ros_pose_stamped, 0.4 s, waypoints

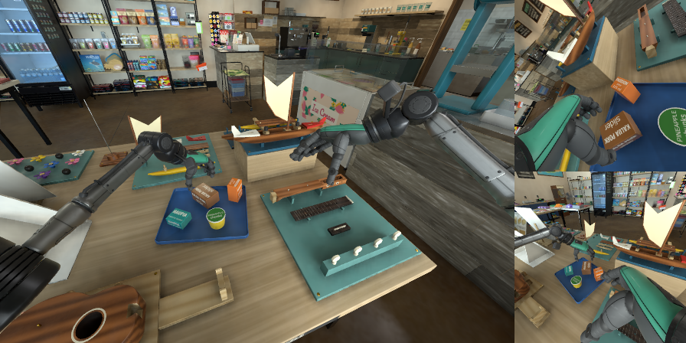R 497 -192 265, -26 56 -79, 91 42 0, 96, tips 15 -12 123, 21 106 124, 4 106 125, -13 107 122, -28 104 102. L 677 107 101, 7 6 -100, -72 69 -1, 75, tips 15 -2 124, 21 -92 126, 4 -92 125, -12 -92 122, -27 -90 109. Base. Camera 147 -12 526, 79 -11 -60, -13 -99 2
right_pose: {position: {x: 0.4970, y: -0.1916, z: 0.2646}, orientation: {x: -0.510, y: -0.797, z: -0.174, w: 0.273}}
right_gripper: {position: 0.0960}
right_thumb: {thumb_x: 0.0151, thumb_y: -0.0122, thumb_z: 0.1230}
right_index: {index_x: 0.0211, index_y: 0.1058, index_z: 0.1242}
right_middle: {middle_x: 0.0040, middle_y: 0.1064, middle_z: 0.1253}
right_ring: {ring_x: -0.0125, ring_y: 0.1068, ring_z: 0.1216}
right_little: {little_x: -0.0281, little_y: 0.1045, little_z: 0.1021}
left_pose: {position: {x: 0.6772, y: 0.1067, z: 0.1008}, orientation: {x: -0.394, y: 0.918, z: 0.014, w: 0.042}}
left_gripper: {position: 0.0750}
left_thumb: {thumb_x: 0.0152, thumb_y: -0.0017, thumb_z: 0.1242}
left_index: {index_x: 0.0210, index_y: -0.0917, index_z: 0.1255}
left_middle: {middle_x: 0.0041, middle_y: -0.0919, middle_z: 0.1253}
left_ring: {ring_x: -0.0124, ring_y: -0.0922, ring_z: 0.1216}
left_little: {little_x: -0.0271, little_y: -0.0903, little_z: 0.1087}
base: {forward: 0.0000, left: 0.0000, turn_left: 0.000}

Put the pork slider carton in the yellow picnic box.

right_pose: {position: {x: 0.4973, y: -0.1916, z: 0.2645}, orientation: {x: -0.510, y: -0.797, z: -0.173, w: 0.273}}
right_thumb: {thumb_x: 0.0149, thumb_y: -0.0120, thumb_z: 0.1231}
right_index: {index_x: 0.0211, index_y: 0.1056, index_z: 0.1243}
right_middle: {middle_x: 0.0039, middle_y: 0.1063, middle_z: 0.1253}
right_ring: {ring_x: -0.0126, ring_y: 0.1067, ring_z: 0.1216}
right_little: {little_x: -0.0282, little_y: 0.1043, little_z: 0.1022}
left_pose: {position: {x: 0.6794, y: 0.1010, z: 0.0359}, orientation: {x: -0.379, y: 0.924, z: 0.017, w: 0.044}}
left_gripper: {position: 0.0754}
left_thumb: {thumb_x: 0.0153, thumb_y: -0.0014, thumb_z: 0.1242}
left_index: {index_x: 0.0210, index_y: -0.0917, index_z: 0.1250}
left_middle: {middle_x: 0.0040, middle_y: -0.0914, middle_z: 0.1253}
left_ring: {ring_x: -0.0125, ring_y: -0.0921, ring_z: 0.1216}
left_little: {little_x: -0.0279, little_y: -0.0937, little_z: 0.1072}
